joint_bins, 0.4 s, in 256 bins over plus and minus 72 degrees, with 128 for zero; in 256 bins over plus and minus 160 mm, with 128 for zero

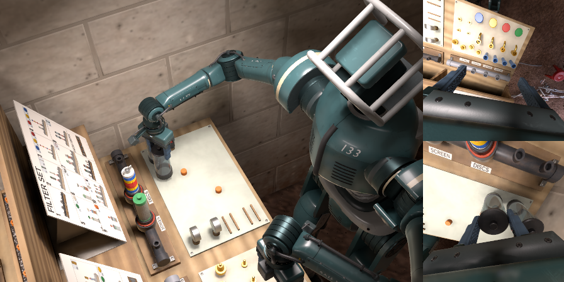R joints 19 62 -21 88 -116 89 -18, 416 -475 136, 0 0 -100, 44 -90 0, 55. L joints 113 50 -94 111 109 -97 62, 406 199 413, 0 0 -100, 0 100 0, 110. Torso joints 488. Base. Camera 721 586 1530, -27 -57 -78, -88 48 -5

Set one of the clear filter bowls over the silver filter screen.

152 123 120 132 129 147 115 121 128 128 128 128 128 128 128 255 128 128 128 128
